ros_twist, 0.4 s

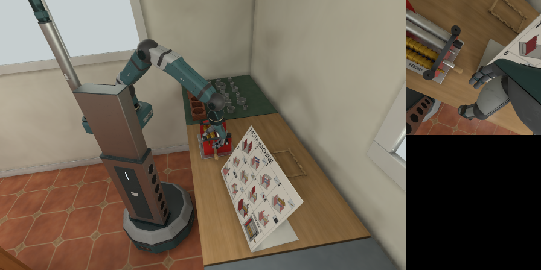R -77 -492 178, -8 63 -77, 13 -76 -63, 50, tips 15 14 124, 24 79 125, 6 79 125. Base. Camera -853 -718 865, 75 24 -62, 25 -96 -8

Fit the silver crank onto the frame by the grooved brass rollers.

finished: true
